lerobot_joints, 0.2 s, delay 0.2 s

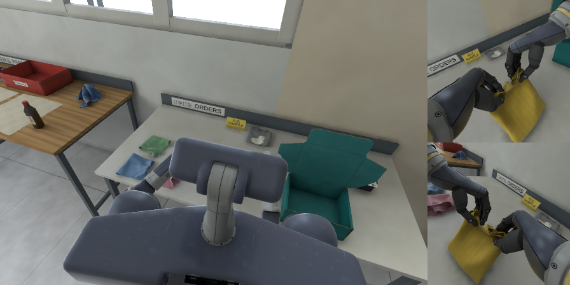R joints -5 34 1 89 30 -82 -4, 567 -41 118, -2 41 -91, 92 37 14, 3, tips 15 40 123, 21 58 125, 4 57 125, -13 53 122, -28 55 109. L joints 34 52 -65 89 56 -59 21, 566 30 116, -3 -41 -91, -92 38 -14, 1, tips 16 -39 123, 21 -54 124, 4 -55 124, -12 -52 122, -28 -54 109. Torso joints 546. Base. Camera -181 -3 923, 75 7 -66, 13 -99 4
{"right_j1.pos": -5.1, "right_j2.pos": 33.8, "right_j3.pos": 0.9, "right_j4.pos": 89.2, "right_j5.pos": 30.2, "right_j6.pos": -82.3, "right_j7.pos": -4.3, "right_grip.pos": 3, "right_thumb_x.pos": 15.2, "right_thumb_y.pos": 39.9, "right_thumb_z.pos": 122.9, "right_index_x.pos": 21.1, "right_index_y.pos": 57.7, "right_index_z.pos": 124.5, "right_middle_x.pos": 3.7, "right_middle_y.pos": 57.1, "right_middle_z.pos": 124.6, "right_ring_x.pos": -12.5, "right_ring_y.pos": 53.3, "right_ring_z.pos": 121.8, "right_little_x.pos": -27.5, "right_little_y.pos": 55.3, "right_little_z.pos": 109.5, "left_j1.pos": 34.4, "left_j2.pos": 52.0, "left_j3.pos": -64.7, "left_j4.pos": 88.7, "left_j5.pos": 56.0, "left_j6.pos": -59.1, "left_j7.pos": 21.3, "left_grip.pos": 1, "left_thumb_x.pos": 15.6, "left_thumb_y.pos": -38.8, "left_thumb_z.pos": 122.6, "left_index_x.pos": 21.4, "left_index_y.pos": -54.2, "left_index_z.pos": 124.3, "left_middle_x.pos": 3.7, "left_middle_y.pos": -55.4, "left_middle_z.pos": 124.1, "left_ring_x.pos": -12.2, "left_ring_y.pos": -52.0, "left_ring_z.pos": 121.5, "left_little_x.pos": -27.8, "left_little_y.pos": -53.9, "left_little_z.pos": 109.1, "t1.pos": 545.8, "forward.pos": 0.0, "left.pos": 0.0, "turn_left.pos": 0.0}

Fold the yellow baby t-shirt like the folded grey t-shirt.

{"right_j1.pos": -5.9, "right_j2.pos": 38.2, "right_j3.pos": 0.5, "right_j4.pos": 81.9, "right_j5.pos": 25.9, "right_j6.pos": -83.8, "right_j7.pos": 1.6, "right_grip.pos": 0, "right_thumb_x.pos": 15.4, "right_thumb_y.pos": 43.8, "right_thumb_z.pos": 121.7, "right_index_x.pos": 20.9, "right_index_y.pos": 55.2, "right_index_z.pos": 123.7, "right_middle_x.pos": 3.9, "right_middle_y.pos": 56.7, "right_middle_z.pos": 124.7, "right_ring_x.pos": -12.5, "right_ring_y.pos": 53.2, "right_ring_z.pos": 121.8, "right_little_x.pos": -27.6, "right_little_y.pos": 55.3, "right_little_z.pos": 109.5, "left_j1.pos": 29.2, "left_j2.pos": 55.3, "left_j3.pos": -63.3, "left_j4.pos": 81.2, "left_j5.pos": 55.9, "left_j6.pos": -62.6, "left_j7.pos": 27.2, "left_grip.pos": 0, "left_thumb_x.pos": 15.8, "left_thumb_y.pos": -41.3, "left_thumb_z.pos": 121.8, "left_index_x.pos": 21.1, "left_index_y.pos": -52.0, "left_index_z.pos": 123.4, "left_middle_x.pos": 3.7, "left_middle_y.pos": -55.4, "left_middle_z.pos": 124.2, "left_ring_x.pos": -12.2, "left_ring_y.pos": -52.3, "left_ring_z.pos": 121.5, "left_little_x.pos": -27.9, "left_little_y.pos": -54.3, "left_little_z.pos": 109.1, "t1.pos": 545.8, "forward.pos": -0.1, "left.pos": 0.0, "turn_left.pos": 0.0}
